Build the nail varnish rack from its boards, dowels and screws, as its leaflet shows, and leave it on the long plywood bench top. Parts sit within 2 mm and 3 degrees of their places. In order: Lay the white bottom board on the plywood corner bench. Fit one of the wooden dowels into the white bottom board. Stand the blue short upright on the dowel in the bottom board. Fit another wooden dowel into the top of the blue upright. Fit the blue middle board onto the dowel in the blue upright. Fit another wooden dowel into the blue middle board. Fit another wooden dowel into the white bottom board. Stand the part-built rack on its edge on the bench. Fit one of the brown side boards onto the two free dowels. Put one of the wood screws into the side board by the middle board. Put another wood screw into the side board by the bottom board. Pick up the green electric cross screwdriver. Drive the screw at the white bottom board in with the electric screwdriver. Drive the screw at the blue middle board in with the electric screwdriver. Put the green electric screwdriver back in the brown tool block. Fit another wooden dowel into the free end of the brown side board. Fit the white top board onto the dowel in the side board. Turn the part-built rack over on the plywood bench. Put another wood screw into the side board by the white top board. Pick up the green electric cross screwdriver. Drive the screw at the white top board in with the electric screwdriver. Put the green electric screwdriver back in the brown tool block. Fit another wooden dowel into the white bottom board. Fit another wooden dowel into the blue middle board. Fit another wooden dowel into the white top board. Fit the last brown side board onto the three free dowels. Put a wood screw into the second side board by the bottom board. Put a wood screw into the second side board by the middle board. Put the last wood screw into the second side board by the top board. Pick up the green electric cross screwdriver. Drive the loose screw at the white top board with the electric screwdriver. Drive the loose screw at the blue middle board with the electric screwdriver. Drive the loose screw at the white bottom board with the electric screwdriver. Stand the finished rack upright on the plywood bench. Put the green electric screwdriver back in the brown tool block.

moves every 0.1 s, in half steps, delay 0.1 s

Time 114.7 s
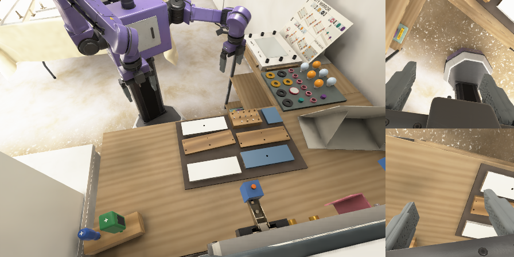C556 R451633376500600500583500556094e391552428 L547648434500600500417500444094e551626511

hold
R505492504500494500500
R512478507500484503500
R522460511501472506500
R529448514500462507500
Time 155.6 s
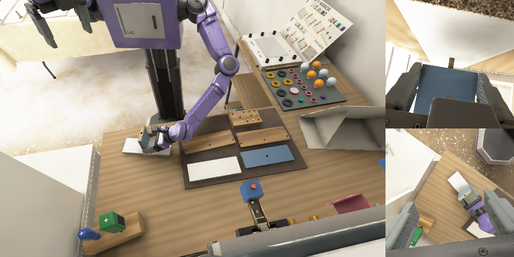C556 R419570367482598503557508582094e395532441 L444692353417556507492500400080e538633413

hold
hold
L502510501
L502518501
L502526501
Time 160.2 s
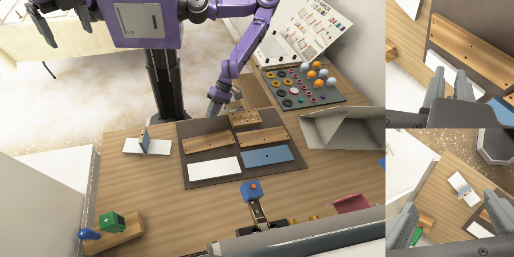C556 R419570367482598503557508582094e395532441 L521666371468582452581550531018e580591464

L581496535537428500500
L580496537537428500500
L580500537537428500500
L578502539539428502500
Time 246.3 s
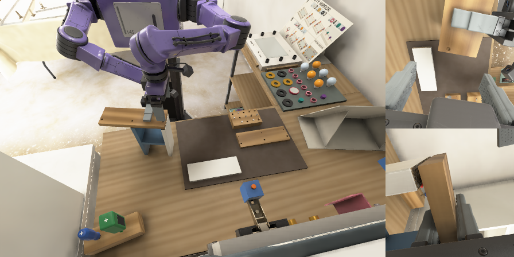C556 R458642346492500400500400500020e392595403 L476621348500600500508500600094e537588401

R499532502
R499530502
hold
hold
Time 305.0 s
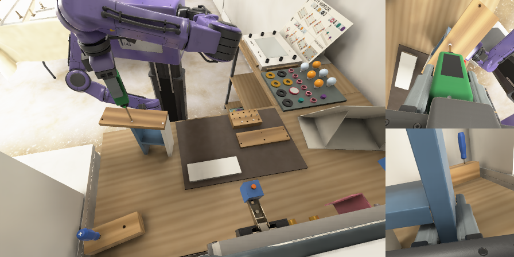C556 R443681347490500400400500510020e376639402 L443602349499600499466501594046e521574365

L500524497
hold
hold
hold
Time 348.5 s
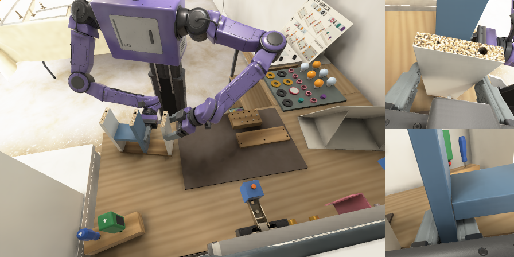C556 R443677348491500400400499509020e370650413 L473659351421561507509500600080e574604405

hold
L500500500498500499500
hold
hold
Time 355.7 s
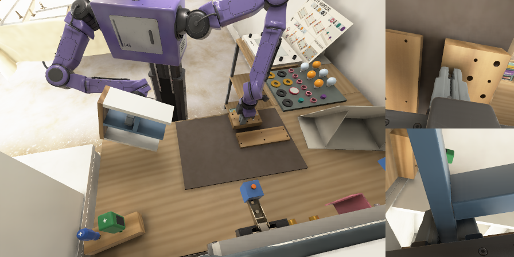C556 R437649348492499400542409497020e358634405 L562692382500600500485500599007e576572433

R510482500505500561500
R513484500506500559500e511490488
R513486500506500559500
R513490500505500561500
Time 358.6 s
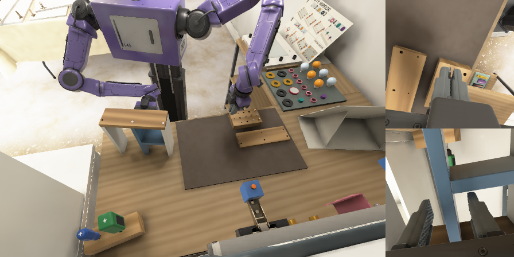C556 R445666359493500400600501493050e370638403 L541663376488599509466488593006e572564438

R546506569522496494500 L368402466520462530500e532586461
R557504558528494493500 L371396469520464530500e534608455
R555506544525496494500 L374392468518464529500e525614439
R538504526 L377392468520466527500e514608421
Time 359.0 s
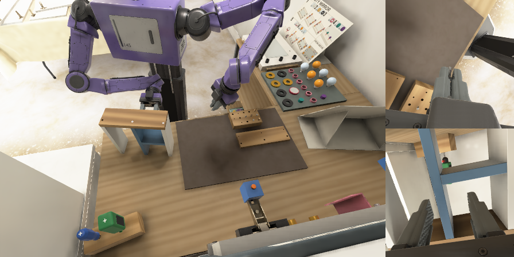C556 R450666371495510401600499495050e373644407 L519647370470594515450471582006e577576432

R517502510508498499500 L380396467520468527500
L396412472518472523500
L418432479514478521500
L448460489
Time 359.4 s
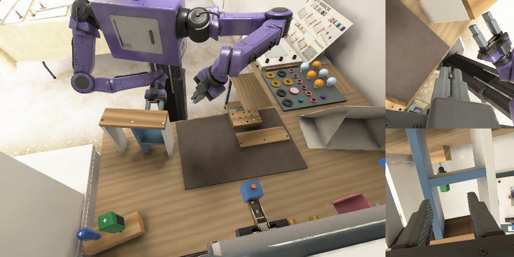C556 R455667374496517401600498496050e377646407 L500629365453587518442455568007e579591419

L476480495
R502500501
hold
hold
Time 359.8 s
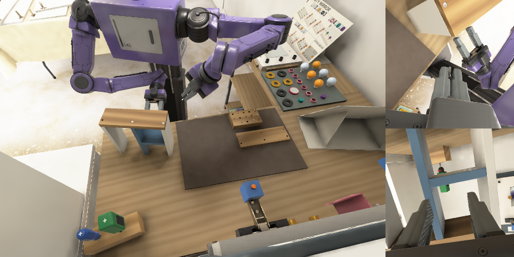C556 R455667374497517402600498496050e376645407 L494624363447583518441449563007e578593415

hold
hold
B500500499
B500500492
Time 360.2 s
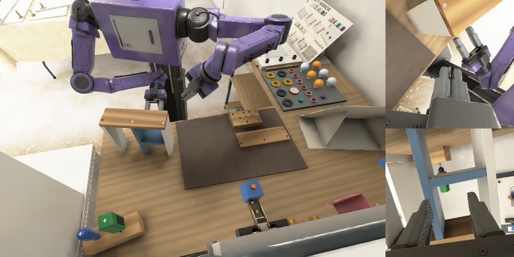C556 R455667374497517402600498496050e377645407 L494624363447583518441449563007e578593415

B500500479
R497500500 L497500500 B500500463
L496500499 B500500450
B500500439
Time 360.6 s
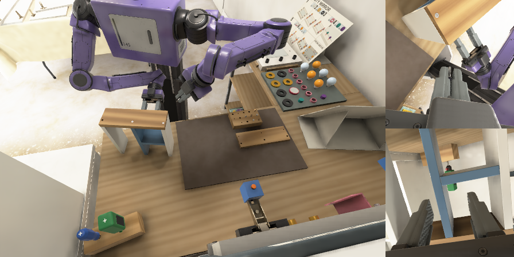C556 R449667374489517402599498489050e374645411 L487624360449583522446449567007e575593408

R497500500498502499500 L496500499 B500500430
B500500425
B500500423
R499500502500500500500 B500500426
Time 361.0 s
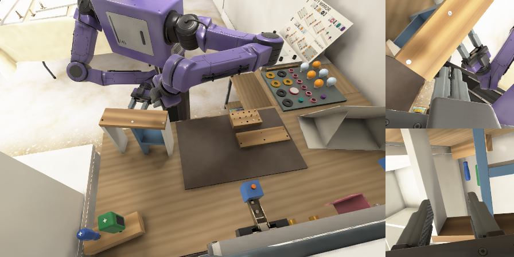C556 R430667377469516406595498468050e365646427 L465624355454583532460449576007e562593385

B500500431
B500500439
R500498500 B500500450
B500500463
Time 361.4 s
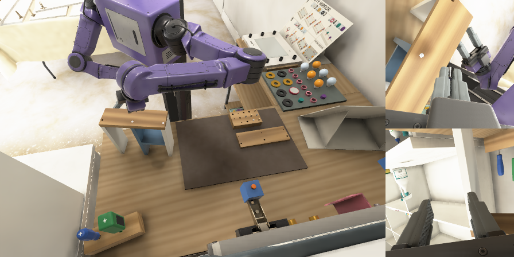C556 R414667382452517414587498451050e359646445 L443624355461583540476449583007e544593364

R503498500 B500500479
L503500500
R504500498 L506500499500498500500
hold
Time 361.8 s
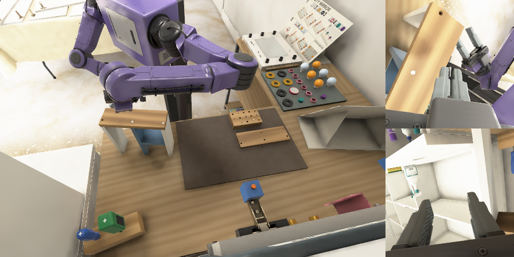C556 R410667385447517417584498446050e358646452 L437624355463583542480449584007e536593358

hold
hold
hold
R518500493497494500500 L500478500
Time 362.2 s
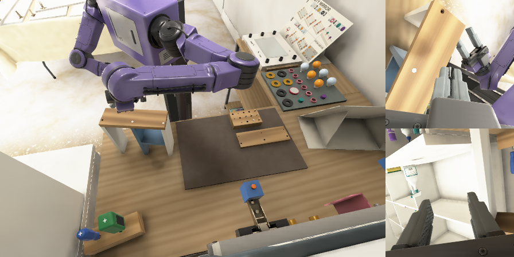C556 R410667384447517417584498446050e359646452 L438624355463583541479449584007e537593359

R541500486496486502500 L500454500
R571500478492476504500 L496434499498500499500
R595498473491466506500 L490430500495502496500
R621498468485454506500 L475448496487504490500
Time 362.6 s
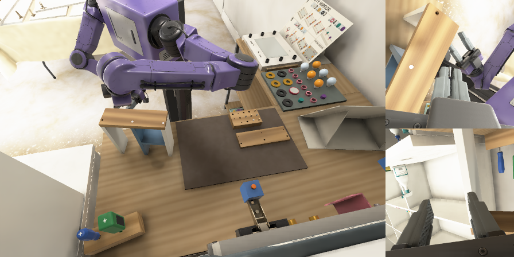C556 R417667382454513412589498454050e361645449 L438617355463584541479450584006e536594357

R636496462484444508500e542476451 L459474494478508483500e424510441
R629498451484444508500 L440502490466512475500e391506429
R604500441488452506500 L422520487457514468500
R564500438492466504500 L409538485449516462500
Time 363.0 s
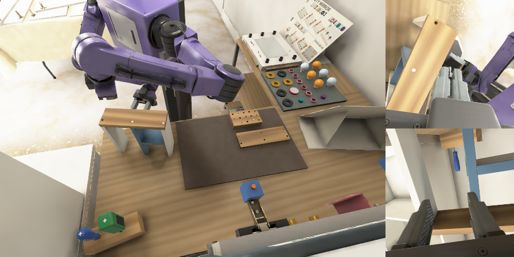C556 R439666375481503402598499481050e368642441 L431613354475592531479464591007e524596348

R530500443 L404550485446516462500
R509500462 L421562489454514468500e372490467
L446568492467510478500e418500483
R502498494500498500500 L474568495e460518493
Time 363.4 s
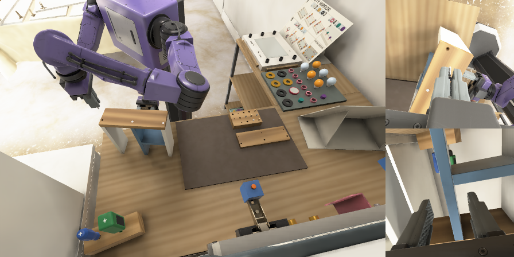C556 R444667366492500400600500492050e372638437 L416621351497600505483495598007e499593338

L492560497
L498540499
L500522500
R499500502
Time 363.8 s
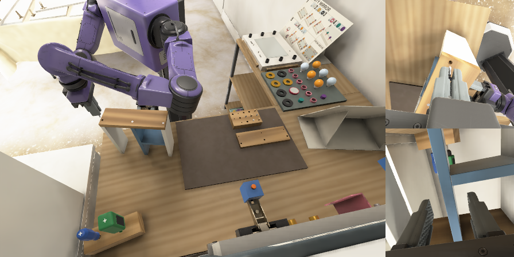C556 R445666366493500400600500493050e371637436 L414631351500600500484500599007e494596337

hold
hold
hold
R498500476 L503510500
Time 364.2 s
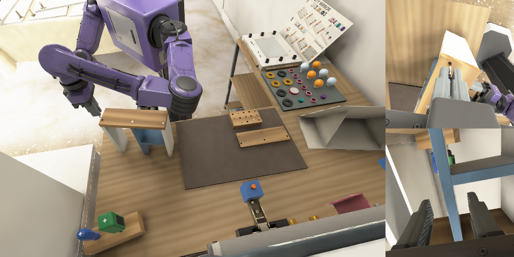C556 R445666366493500400600500493050e371637436 L414631351500600500484500599007e495596337

R496500452 L502520501
R493500430500502500500 L500528500
R494500421e518496489 L500530500
R493500422e520508497 L500530500
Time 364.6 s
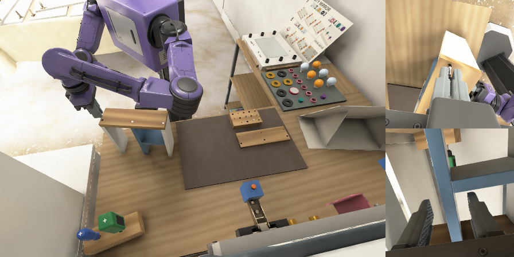C556 R444666358492500400600500492050e373636435 L414634351500600500484500599007e495598337

R495500434e518518506 L500526500
R495500456e511516508 L500518500
hold
R499500494
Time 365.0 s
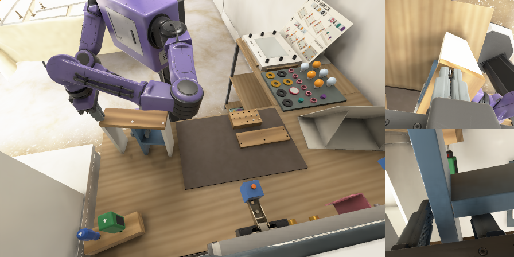C556 R443666347492500400600500492050e376638435 L414638351500600500484500599007e496600337

hold
hold
R500500500500500500460 L500500500500500500514
R500500500500500500460
R500500500500500500460
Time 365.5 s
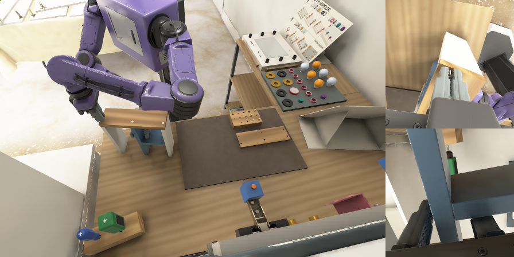C556 R443666347492500400600500492042e376638435 L414639351500600500484500599015e496600337

R500500500500500500480
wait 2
L499496502
L499476502
L501452498
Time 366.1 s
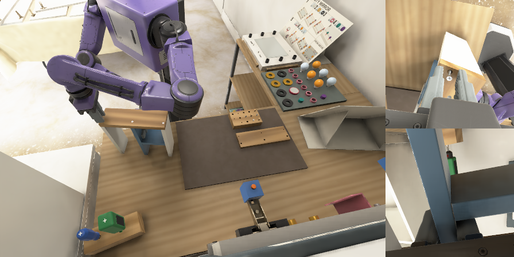C556 R443667347492500400600500492020e376638435 L414638351500600500484500599021e496600337

L504424485499498502500
L510408467
L517408433500496500500
L527418400500494500500
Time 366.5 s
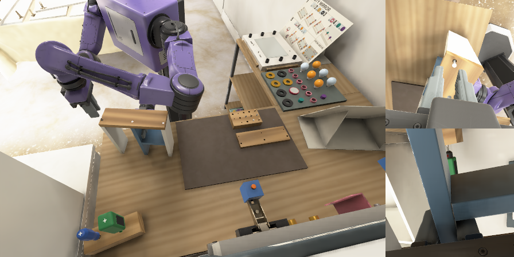C556 R443667347492500400600500492020e376638435 L415626348499600500483500599021e495595337

L535438374500492500500
L538456359498490499500
L540474353498490499500
L541484348498490499540
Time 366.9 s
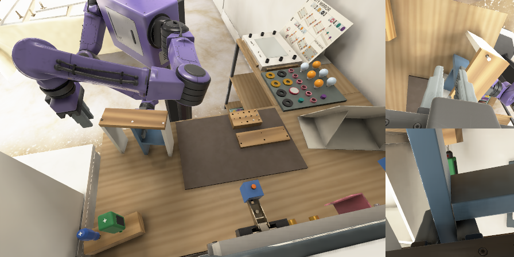C556 R443667347492500400600500492020e376638435 L421616327500600500479500598021e499588339

L541494346498490499540
L541500346498490499540
L541510346498490499500
L541516346497490500500
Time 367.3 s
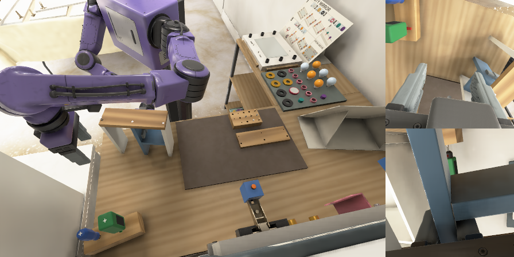C556 R443667347492500400600500492020e376638435 L428614301500600501473499596066e499585339

L541530348497490500500
L539544354497492500500
L533570375498492499500
L525588399497494498500
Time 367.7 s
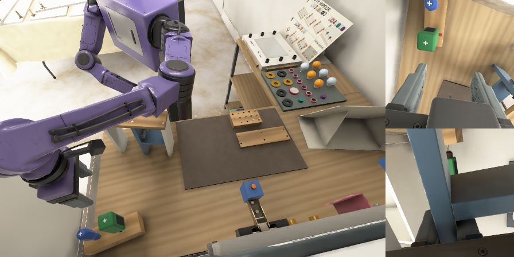C556 R443667347492500400600500492020e376638435 L435619276499600501468499595066e490584338

L517592433
L509578462
L502552484
hold
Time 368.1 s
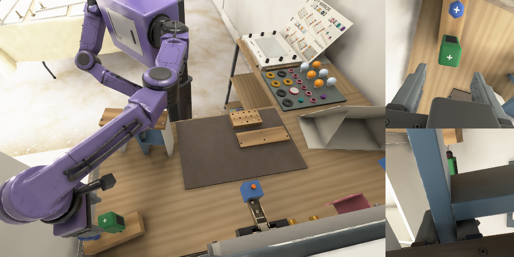C556 R443667347492500400600500492020e376638435 L438633265500600500466500594066e480589337

hold
hold
hold
L497528500
L496554502501498498500
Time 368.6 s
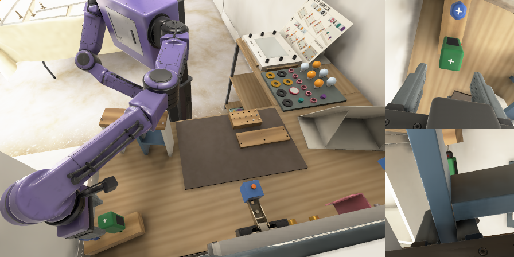C556 R443667347492500400600500492020e376638435 L438635265500600500466500594066e480590337

L494580501
L494588501501500496500
L497592500500500497500
L500590500
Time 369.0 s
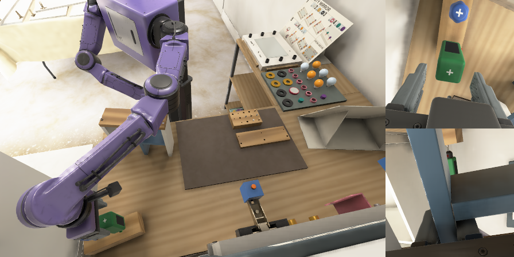C556 R443667347492500400600500492020e376638435 L437646265501600500465500594066e480595337

L502582501
L502570501
L500546500
hold
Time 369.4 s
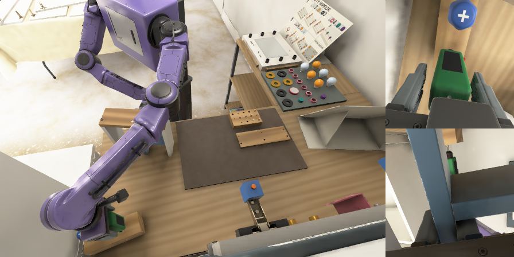C556 R443667347492500400600500492020e376638435 L437660265502600500465501594066e480601337

hold
hold
hold
L500500500500500500460
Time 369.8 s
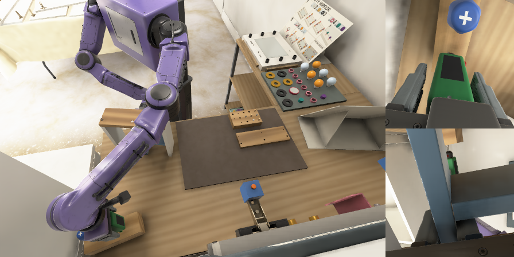C556 R443667347492500400600500492020e376638435 L437663265502600500465501594066e479603337

L500500500500500500460
L500500500500500500460
L500500500500500500490
L500500500500500500490
L500500500500500500490
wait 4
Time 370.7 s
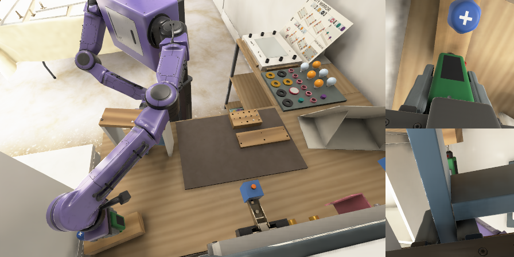C556 R443667347492500400600500492020e376638435 L437663265502600500465501594046e479603337

L500476500
L499452502
L499428502
L499418502
L499414502
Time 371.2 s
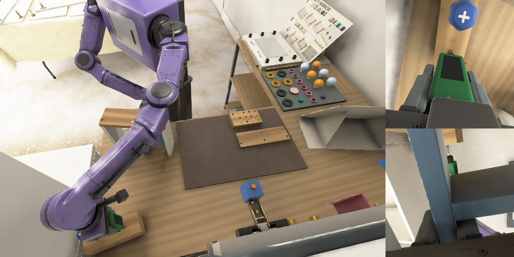C556 R443667347492500400600500492020e376638435 L437657265502600500465501594046e480600337

L497410500
L496402509500506500500e500464500
L493394520500512500500e510460503
L486384545500526500500
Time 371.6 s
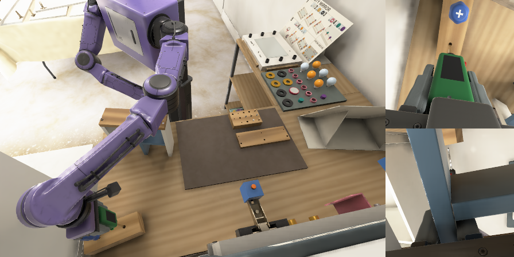C556 R443667347492500400600500492020e376638435 L437643265502600500466501594046e480594337

L483378567500538500500
L476382589502552501500
L473392602503562500500
L473406610503566500500
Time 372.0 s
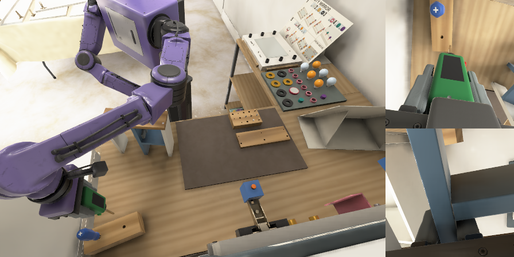C556 R443667347492500400600500492020e376638435 L434623274502600499485501599046e486586337

L473414610503568500500
L473422610503568500500
L473426610502568501500
L473432610502568501500
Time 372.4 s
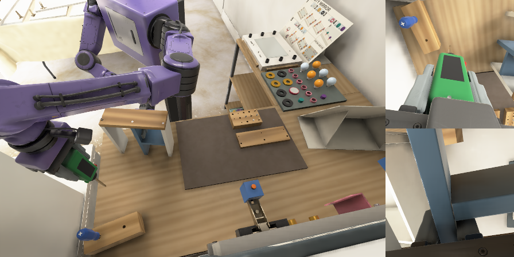C556 R443667347492500400600500492020e376638435 L429608292501600499523500597046e493579339

L474434608502568501500
L473438607503568500500
L473442607501568498500
L471446608500568500500
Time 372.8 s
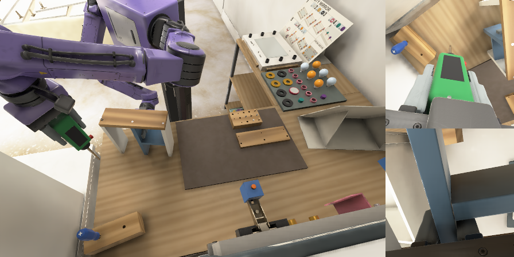C556 R443667347492500400600500492020e376638435 L425597310501600499558500581046e496573341

L473448610500568500500
L473454610502568501500
L473460610503568500500
L473472610503566500500
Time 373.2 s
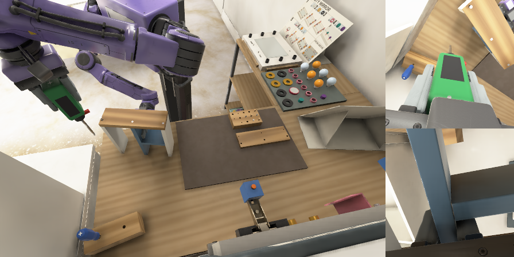C556 R443667347492500400600500492020e376638435 L420588328500600499585500553046e495567344

L474488605502564501500
L477518590502554501500
L483546570502542501500
L489560544500524500500
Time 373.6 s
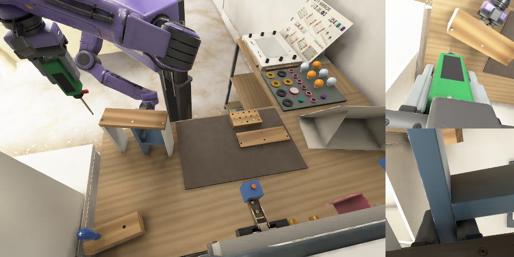C556 R443667347492500400600500492020e376638435 L416586345500600500598500519046e492565344

L493558522500512500500
L498540509e501530488
hold
hold
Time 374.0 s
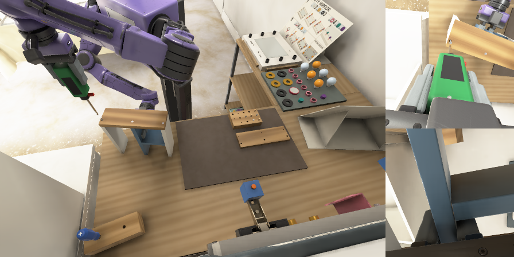C556 R443667347492500400600500492020e376638435 L414596351500600500600500508046e492570342

hold
hold
L499506502
L500512503
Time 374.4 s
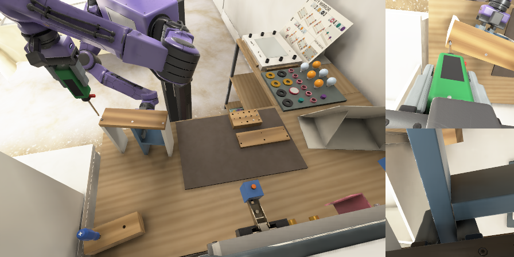C556 R443667347492500400600500492020e376638435 L414596351500600500600500508046e492572341

L502518501
L502516501
L500518500
L500518500
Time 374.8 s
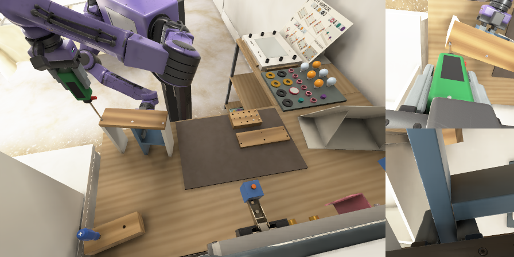C556 R443667347492500400600500492020e376638435 L414599351500600500600500508046e492573341

L500518500501500498500
hold
hold
hold
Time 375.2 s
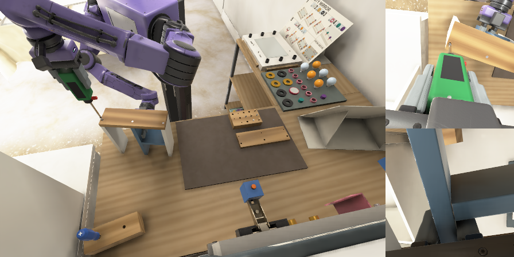C556 R443667347492500400600500492020e376638435 L414599351500600500600500508046e493574341

L500514497501502498500
hold
hold
hold
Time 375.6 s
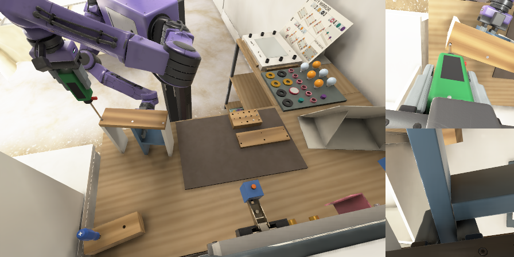C556 R443667347492500400600500492020e376638435 L414600351499600500600501508046e493574341

L501518498
L501522498
L501524498
hold
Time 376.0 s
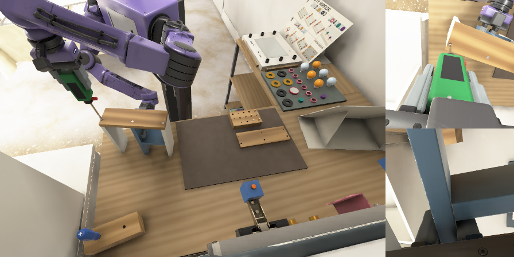C556 R443667347492500400600500492020e376638435 L414600351499600500600501508046e493574341

hold
hold
L500522497
L500522497
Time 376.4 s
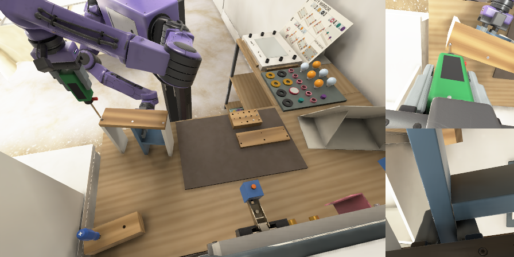C556 R443667347492500400600500492020e376638435 L414600351499600500600501508046e493574341

L500522497
hold
L500522497
hold
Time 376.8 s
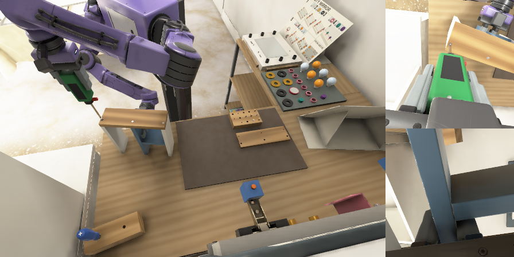C556 R443667347492500400600500492020e376638435 L414601351499600500600501508046e493574341

L500522497
hold
hold
L500522497
